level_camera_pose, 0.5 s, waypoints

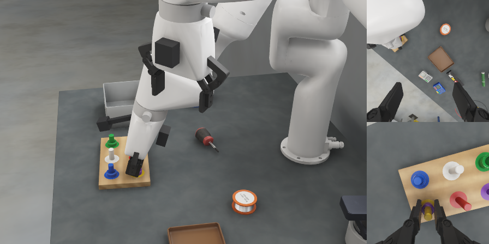R -108 667 898, -26 97 4, 15 0 99, 24. L -1 390 726, -1 100 6, 85 4 -53, 89. Camera 711, 0 52 85, 100 -1 0
R473667474474597504515500599024 L500598431499600506585504447089

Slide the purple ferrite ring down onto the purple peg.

R473665474474597504515500599014
